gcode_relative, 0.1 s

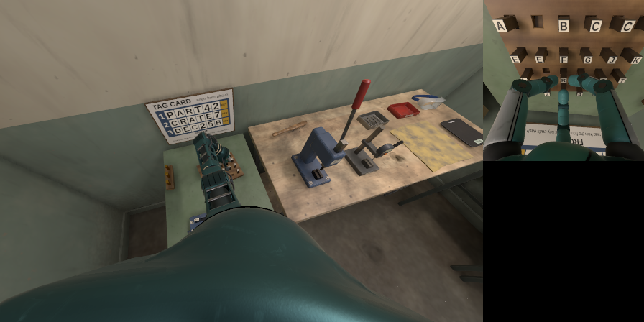R 572 188 63, 17 11 -98, -7 99 10, 20, tips 0 -18 152, 16 9 152, -16 9 152. Base. Camera 99 9 844, 53 7 -84, 12 -99 0

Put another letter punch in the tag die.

G91 G1 X0.5 Y0.0 Z-4.8 A0.0 B0.0 C0.0 S19.9
